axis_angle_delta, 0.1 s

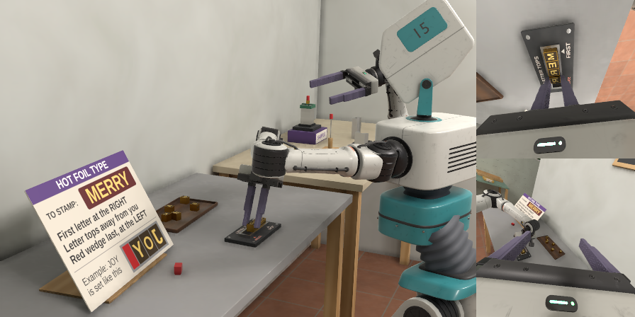R 396 73 399, 39 90 -22, 91 -33 26, 128. L 354 414 41, -12 36 -93, -92 -39 -3, 25. Base. Camera -892 1556 644, 73 -64 -23, -66 -76 1

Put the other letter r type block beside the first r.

right position: 0.0 0.0 0.0
left position: 0.0 -0.1 -0.3; rotation: -0.90 0.32 0.31 0.1; gripper: 1.5
base: 0.0 0.0 0.0
